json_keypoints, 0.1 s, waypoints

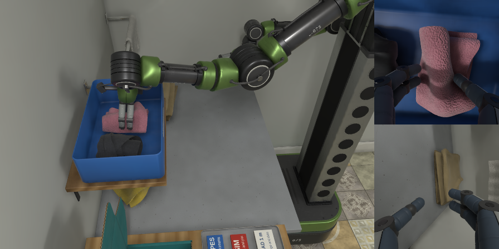R 401 -191 172, 82 9 -57, 57 -5 82, 40, tips 0 -29 146, 12 28 147, -12 28 147. L 749 310 354, 17 0 -99, 0 -100 0, 53, tips 0 37 146, 12 -33 147, -12 -33 146. Base. Camera 574 1041 1001, -1 -73 -68, -100 4 -3
{"right": {"points": [303.0, -202.4, 240.3, 384.1, -189.5, 147.8, 418.3, -192.7, 196.5], "thumb": [0.0, -28.7, 145.7], "index": [11.5, 28.0, 147.0], "middle": [-11.5, 28.0, 147.3]}, "left": {"points": [728.6, 309.8, 472.6, 748.9, 273.0, 354.4, 749.0, 346.1, 354.2], "thumb": [0.0, 36.9, 145.8], "index": [11.5, -33.4, 146.7], "middle": [-11.5, -33.2, 146.5]}, "base": [0.0, 0.0, 0.000]}

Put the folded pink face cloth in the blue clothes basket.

{"right": {"points": [303.6, -202.6, 240.7, 384.2, -189.3, 147.8, 418.6, -192.6, 196.3], "thumb": [0.0, -28.2, 145.7], "index": [11.5, 28.1, 146.9], "middle": [-11.5, 28.1, 147.2]}, "left": {"points": [728.5, 312.3, 482.7, 749.7, 274.0, 364.6, 749.3, 350.3, 364.4], "thumb": [0.0, 38.0, 145.6], "index": [11.5, -34.4, 146.8], "middle": [-11.5, -34.3, 146.5]}}
